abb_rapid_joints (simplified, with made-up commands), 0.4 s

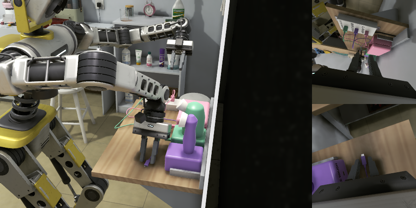R joints 104 12 -126 90 -80 82 -12, 433 -129 838, -5 -42 -91, -99 12 0, 24. L joints 57 62 -39 74 -60 99 -78, 460 326 984, -2 -77 -64, 100 -4 1, 27. Torso joints 362. Base. Camera 590 -914 1438, -15 88 -45, 98 18 2
T_ROB_R: MoveAbsJ [103.7,11.6,-125.8,89.9,-79.8,82.5,-11.7], v10, fine, tool0;
T_ROB_R: g_MoveTo 23.9;
T_ROB_L: MoveAbsJ [56.8,61.9,-38.5,74.0,-59.7,99.5,-78.5], v10, fine, tool0;
T_ROB_L: g_MoveTo 26.9;
Set_torso [362.5];
Set_base [0.0,0.0,0.0];

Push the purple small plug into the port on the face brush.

T_ROB_R: MoveAbsJ [103.6,11.5,-125.8,89.8,-79.9,82.4,-11.6], v10, fine, tool0;
T_ROB_R: g_MoveTo 0.0;
